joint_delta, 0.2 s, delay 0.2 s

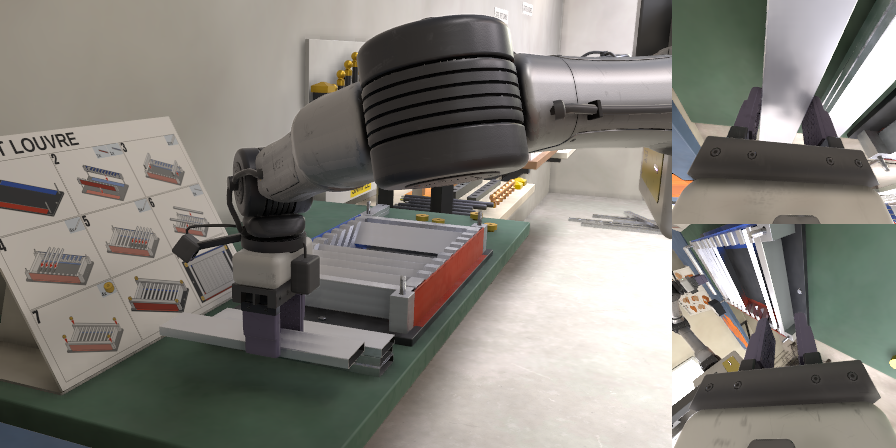R joints 89 81 -98 91 135 -73 5, 463 -457 148, 8 70 -71, -8 -70 -71, 27. L joints 94 56 -111 109 88 -72 48, 487 292 61, 0 -3 -100, -8 -100 3, 49. Torso joints 269. Base. Camera 199 1008 365, 29 -93 -23, -95 -30 2

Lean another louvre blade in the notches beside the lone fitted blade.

R501500501500500499501500 L508436564537566505582491 T499
